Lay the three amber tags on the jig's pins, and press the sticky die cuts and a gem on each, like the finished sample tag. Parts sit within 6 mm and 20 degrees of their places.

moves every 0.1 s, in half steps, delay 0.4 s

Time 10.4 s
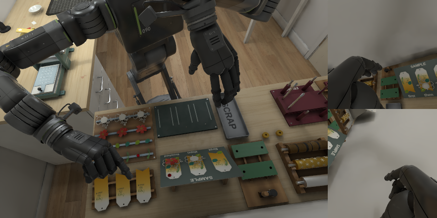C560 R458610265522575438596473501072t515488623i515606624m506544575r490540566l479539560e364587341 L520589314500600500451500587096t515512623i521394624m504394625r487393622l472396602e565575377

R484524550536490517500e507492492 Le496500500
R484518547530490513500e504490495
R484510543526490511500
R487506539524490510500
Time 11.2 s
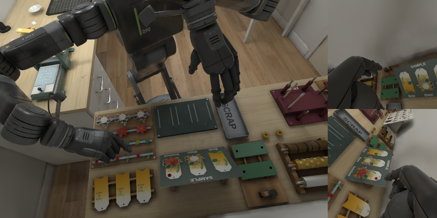C560 R450626286505599488600496506072t515488623i515606624m506544575r490540566l479539560e367585338 L520588314500600500451500587096t515512623i521394624m504394625r487393622l472396602e565575378

R499498510504498503500
hold
hold
hold
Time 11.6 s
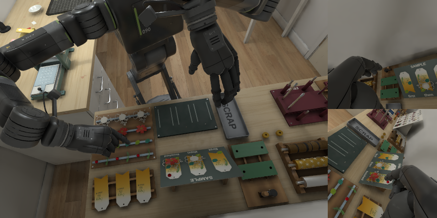C560 R447627291501600499599500511072t515488623i515606624m506544575r490540566l479539560e367585338 L520589314500600500451500587096t515512623i521394624m504394625r487393622l472396602e565575378

hold
hold
R501494506
hold
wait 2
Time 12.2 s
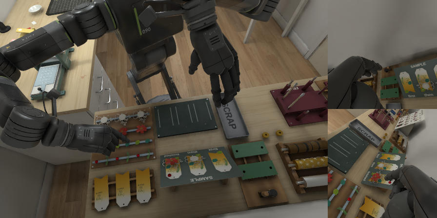C560 R447627291500600500599500511072t515488623i515606624m506544575r490540566l479539560e368585337 L520589314500600500451500587096t515512623i521394624m504394625r487393622l472396602e565575378

R511500487t500505501i500495501 L509498509
R523502472t500511502i500490502 L517498516e518492513
R535510456t500511501i500488501 L533498523e534484525
R539518450t500512500i500487500 L547498532e547480536
